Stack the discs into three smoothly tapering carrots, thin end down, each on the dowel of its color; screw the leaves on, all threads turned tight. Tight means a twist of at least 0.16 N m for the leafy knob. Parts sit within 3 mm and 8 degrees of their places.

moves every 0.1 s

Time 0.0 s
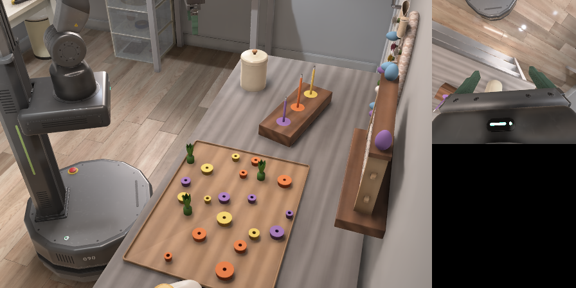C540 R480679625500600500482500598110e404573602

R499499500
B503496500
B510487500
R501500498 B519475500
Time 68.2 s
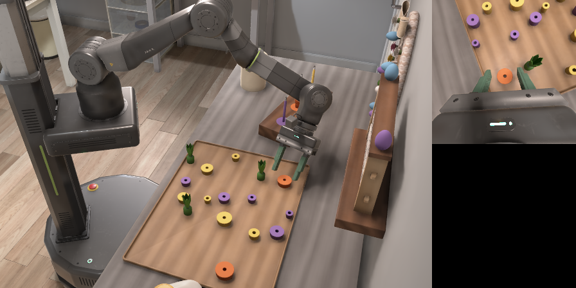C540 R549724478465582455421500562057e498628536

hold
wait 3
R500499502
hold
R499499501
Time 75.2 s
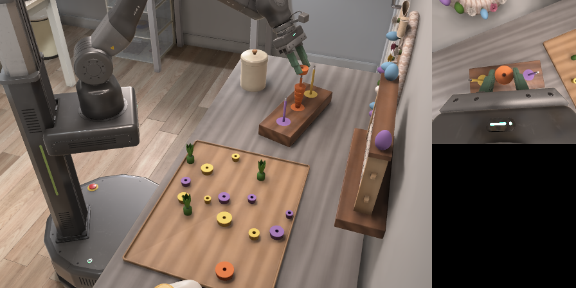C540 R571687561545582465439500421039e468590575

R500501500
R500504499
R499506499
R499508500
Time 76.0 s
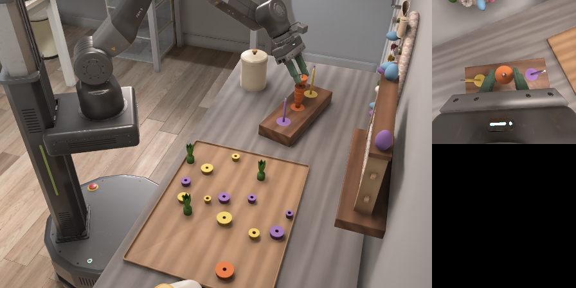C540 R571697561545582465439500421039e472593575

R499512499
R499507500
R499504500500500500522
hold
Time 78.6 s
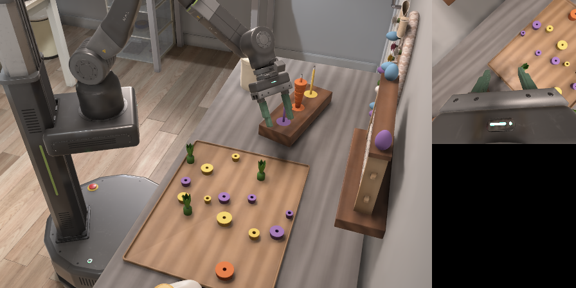C540 R545695498527582450412500452061e464586550

R479510453499509500500
R479510453499509500500
R478510453500509500500
R479509453500509500500
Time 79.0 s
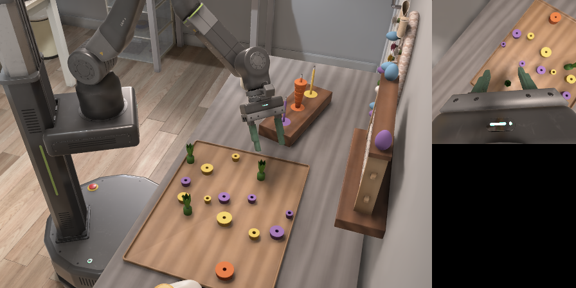C540 R537700477520582447406500465061e465589540

R479509453500509500500
R479510453499509500500
R478509453499509500500
R478509453500509500500
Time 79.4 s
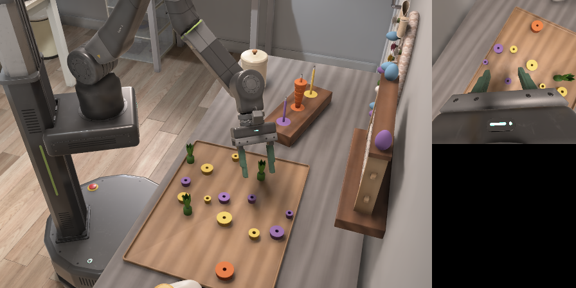C540 R528705455512582444402500478061e467593528

R479509453500510499500
R479510454499510500500
R479509454499509500500
R479509454499509500500
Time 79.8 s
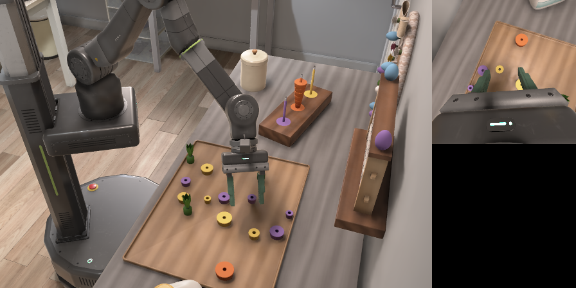C540 R519710434504582443400500493061e467599516

R479509453500509500500
R479510453500509500500
R479510454499509500500
R480512456499509500500
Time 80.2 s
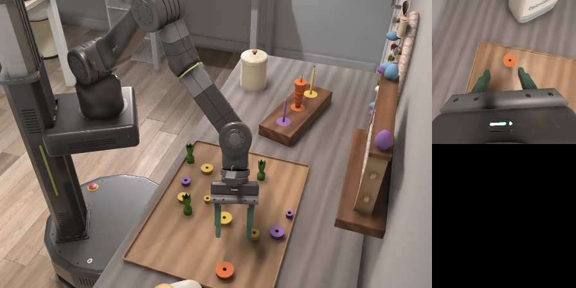C540 R510715413496582443400500507061e467608503

R483516464499507500500
R488520474500505500500
R493518486500503500500
R496513494
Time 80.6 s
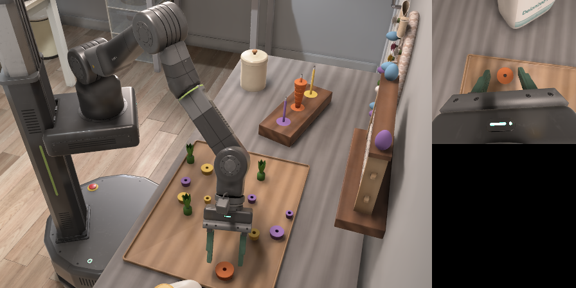C540 R505723403492582444401500514061e468617494

R498506499
hold
hold
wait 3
R500499502
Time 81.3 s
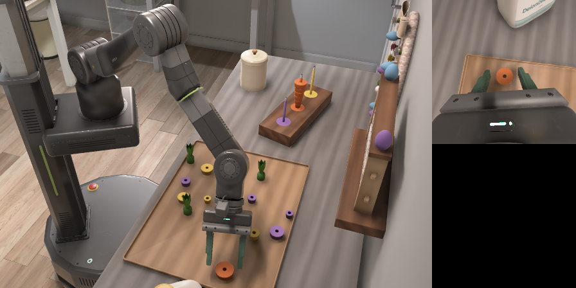C540 R505724402492582443401500513061e468619493

hold
hold
hold
R499503501
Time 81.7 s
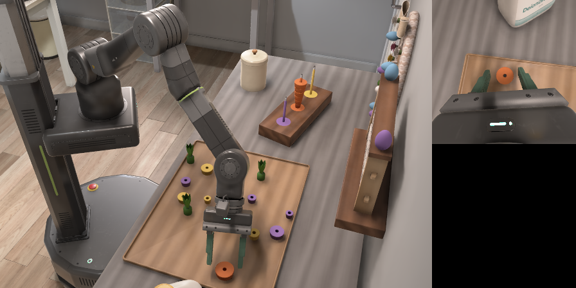C540 R506724403492582443401500513061e468619494

R499507501
R499512501
R499515501
R499513501
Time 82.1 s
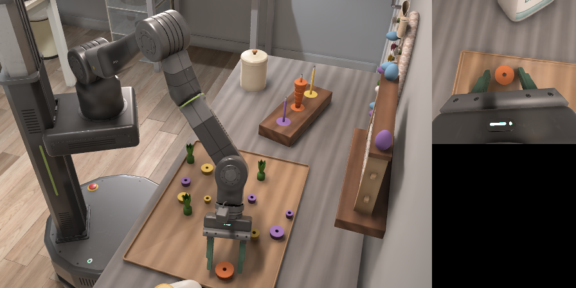C540 R505730403492582444401500513061e470622492

R499508500
hold
hold
R499499501500500499460
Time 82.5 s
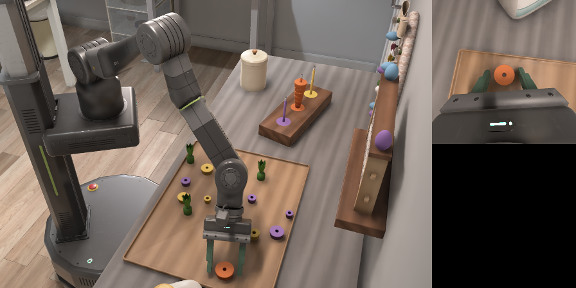C540 R505732403492582443401500513061e470623491

R499499501500500500460
R499499501499500500460
hold
hold
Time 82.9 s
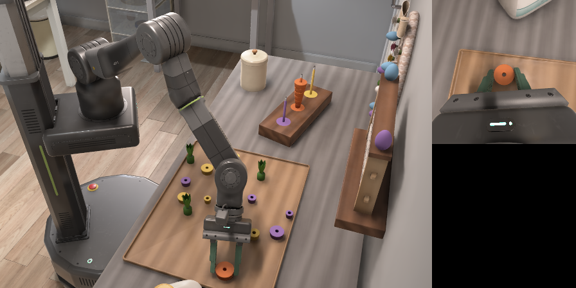C540 R505732403493582443401500513044e470623491

R499499501500500500460
R499499501500500500490
R499499501500500500490
R499499501500500500490
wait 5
R500488501
R500476502
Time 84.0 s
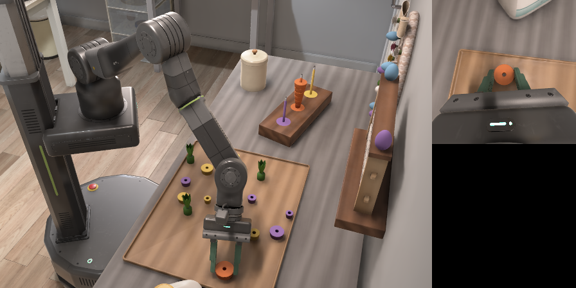C540 R505730403492582443401500513043e470622492

R502466508500499500500
R505463517500497500500
R512468531500494500500
R518478543500492500500
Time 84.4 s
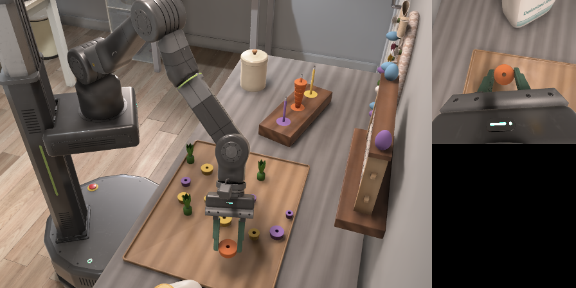C540 R508716411495582443400500508043e467611500

R520484549500491500500
R520487550501491500500
R520488550501491500500
R520488550500490500500
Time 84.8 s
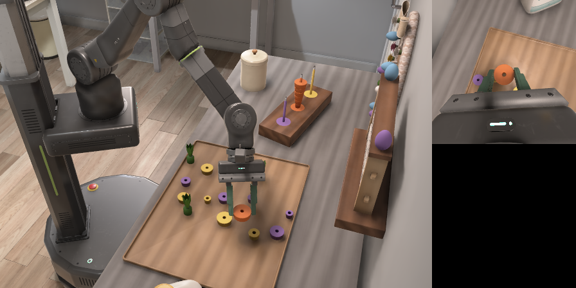C540 R518710432503582443400500494043e467601513

R520487550500490500500
R520487550500491500500
R520488550500491500500
R520488550501490500500
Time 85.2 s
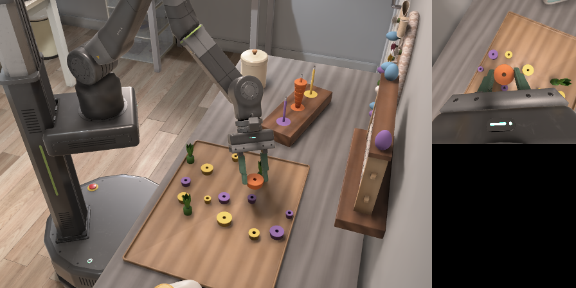C540 R527705455511581443402500480043e467594526

R520488550501490500500
R520488551500491499500
R520488551500491499500
R521487550501490500500
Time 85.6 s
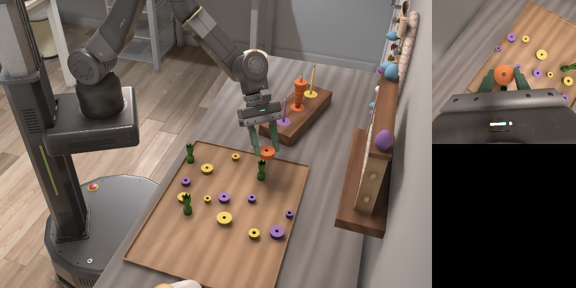C540 R536699477520581446406500466043e465589539

R520488550501490500500
R520487551500490500500
R520487551500490500500
R521487550500490500500
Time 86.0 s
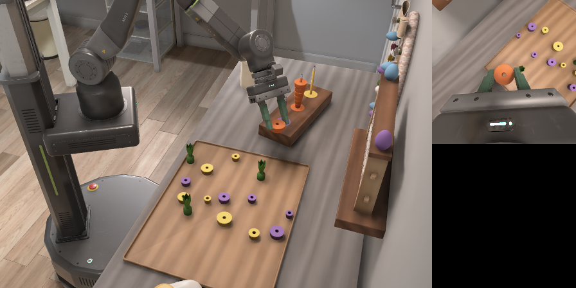C540 R546694500528582450413500451043e464586550

R520487550500491500500
R520487550500491500500
R520487551501490500500
R520488551501490500500
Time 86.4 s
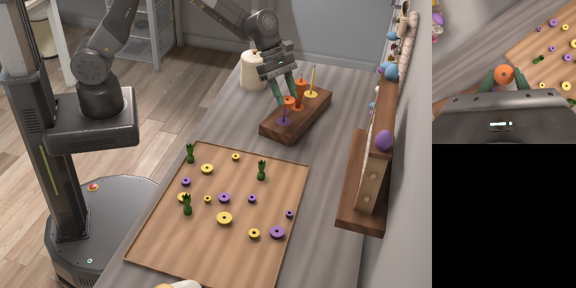C540 R555689522535582454421500439043e463585560

R520488550500490499500
R520488550500490499500
R520488550500491500500
R520489549500491500500
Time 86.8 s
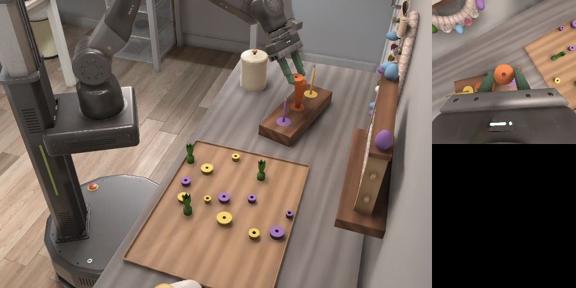C540 R564684545541582460430500428043e464586568

R518496543500491500500
R514503534501493500500
R508510521501496500500
R503512510
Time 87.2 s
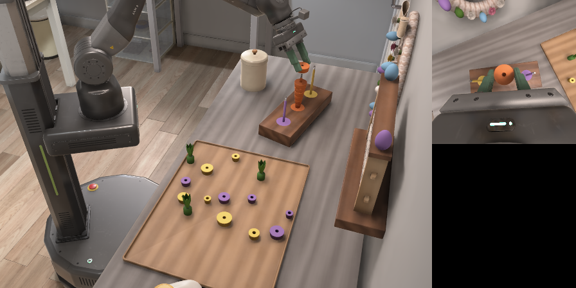C540 R571685560545582464438500422043e467589574

R501507503500499499500
hold
hold
hold
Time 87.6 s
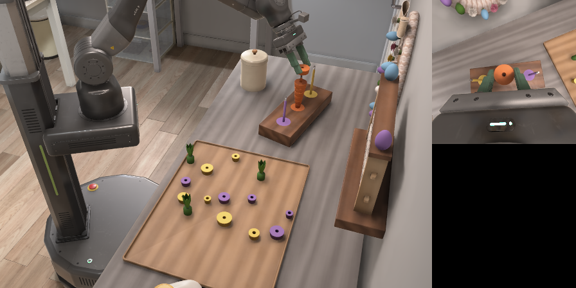C540 R571687561546582465439500421043e468590575

hold
hold
hold
R498499499
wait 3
R500501500
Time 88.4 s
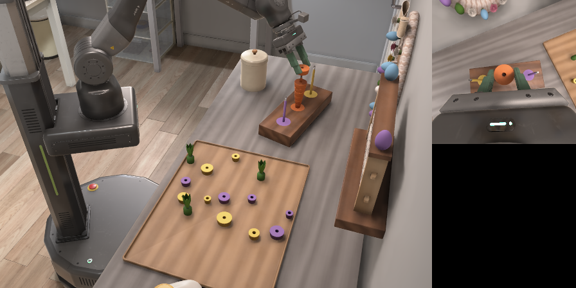C540 R571687561546582465439500421043e467590575

R501503500
R500505500
R499506500
R499508500
